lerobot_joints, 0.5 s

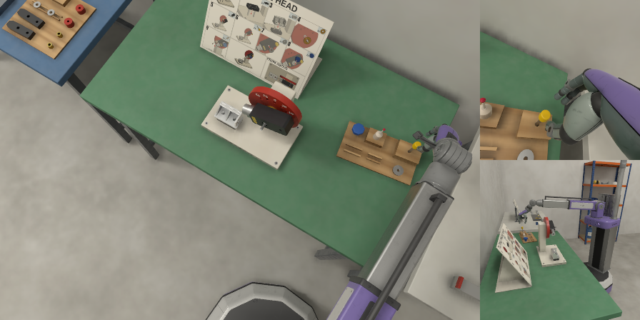R joints 29 93 251 1 -55 11, 805 -385 146, 8 11 -99, 79 -61 0, 40, tips 15 20 122, 24 75 123, 6 75 123, -9 32 78, -18 32 70. Torso joints 669. Base. Camera 391 129 1201, 27 4 -96, 11 -99 -1
{"j1.pos": 28.7, "j2.pos": 92.7, "j3.pos": 251.0, "j4.pos": 1.1, "j5.pos": -55.0, "j6.pos": 11.3, "grip.pos": 43, "thumb_x.pos": 15.1, "thumb_y.pos": 20.1, "thumb_z.pos": 122.2, "index_x.pos": 23.7, "index_y.pos": 75.3, "index_z.pos": 123.0, "middle_x.pos": 6.1, "middle_y.pos": 75.4, "middle_z.pos": 122.7, "ring_x.pos": -9.0, "ring_y.pos": 31.6, "ring_z.pos": 78.3, "little_x.pos": -18.5, "little_y.pos": 32.2, "little_z.pos": 70.5, "t1.pos": 669.3, "forward.pos": 0.0, "left.pos": 0.0, "turn_left.pos": 0.0}

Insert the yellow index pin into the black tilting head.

{"j1.pos": 27.8, "j2.pos": 91.8, "j3.pos": 278.7, "j4.pos": -2.7, "j5.pos": -59.3, "j6.pos": 5.0, "grip.pos": 43, "thumb_x.pos": 15.2, "thumb_y.pos": 19.9, "thumb_z.pos": 122.2, "index_x.pos": 23.7, "index_y.pos": 74.8, "index_z.pos": 123.0, "middle_x.pos": 6.9, "middle_y.pos": 75.4, "middle_z.pos": 122.7, "ring_x.pos": -9.4, "ring_y.pos": 31.4, "ring_z.pos": 78.1, "little_x.pos": -17.7, "little_y.pos": 32.7, "little_z.pos": 70.7, "t1.pos": 669.3, "forward.pos": 0.0, "left.pos": 0.0, "turn_left.pos": 0.0}
